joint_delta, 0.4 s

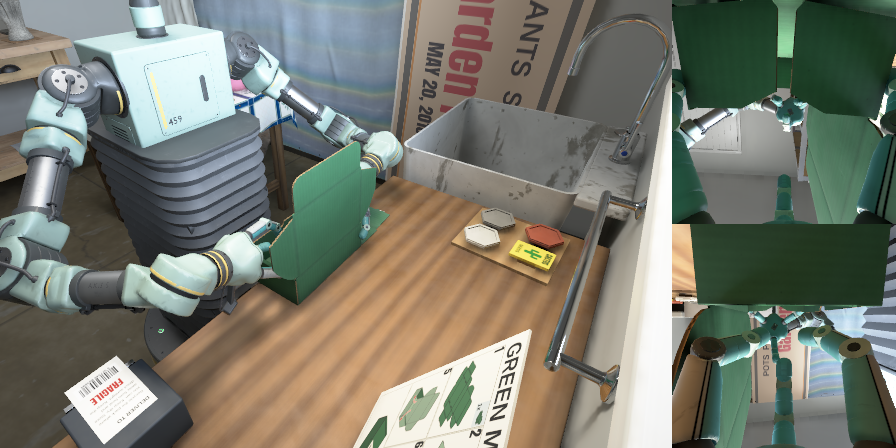R joints 49 43 -46 88 -82 89 22, 489 -118 886, -14 92 -37, -88 5 46, 33, tips 0 -25 147, 21 12 147, -21 12 147. L joints 34 37 -34 96 -88 77 36, 478 69 864, -1 -96 -26, 84 14 -53, 142, tips 0 95 138, 82 -48 139, -80 -46 141. Torso joints 283. Base. Camera 931 -494 1362, -49 63 -60, 79 61 0

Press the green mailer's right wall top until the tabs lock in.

R597507447591398496678503t500500500i501500500m498501500 L500501503505499495506500t500505496i503498496m496498497 B500500500
